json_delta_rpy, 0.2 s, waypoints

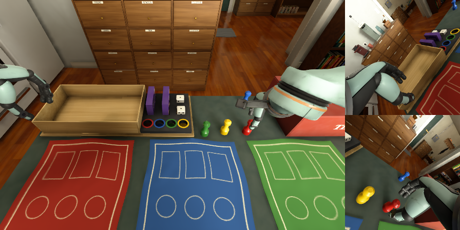R 553 -225 63, 0 1 -100, 94 -35 0, 40, tips 13 11 104, 17 62 105, 3 65 105. L 494 278 171, 0 0 -100, -98 17 0, 35, tips 12 -15 104, 18 -63 106, 3 -63 105. Base. Head 0 28. Camera 267 1 400, 66 0 -75, 0 -100 0

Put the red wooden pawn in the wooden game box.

{"right": {"position": {"x": 0.0, "y": 0.5, "z": -8.0}, "rotation": {"roll": 0.0, "pitch": 0.0, "yaw": 0.1}, "grip": 0.44, "thumb": {"thumb_x": 0.0, "thumb_y": 5.3, "thumb_z": 0.0}, "index": {"index_x": 0.0, "index_y": -0.5, "index_z": 0.0}, "middle": {"middle_x": 0.0, "middle_y": -1.8, "middle_z": 0.0}}, "left": {"position": {"x": -0.1, "y": -0.1, "z": 0.1}, "thumb": {"thumb_x": 0.0, "thumb_y": -0.1, "thumb_z": 0.0}, "index": {"index_x": 0.0, "index_y": -0.7, "index_z": -0.1}, "middle": {"middle_x": 0.0, "middle_y": 0.7, "middle_z": 0.0}}, "base": {"forward": -0.1, "left": 0.0, "turn_left": 0.0}}
